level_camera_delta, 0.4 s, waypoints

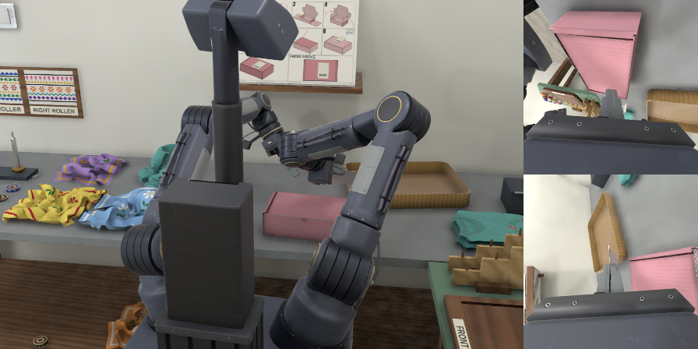R 211 618 1480, 61 50 61, -12 82 -56, 0. L 90 655 1557, 49 77 -40, 38 22 90, 0. Base. Camera 801, 0 39 92, 100 1 0

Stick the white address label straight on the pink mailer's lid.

R418516495500501500499 L499500500500500500500 B500500500
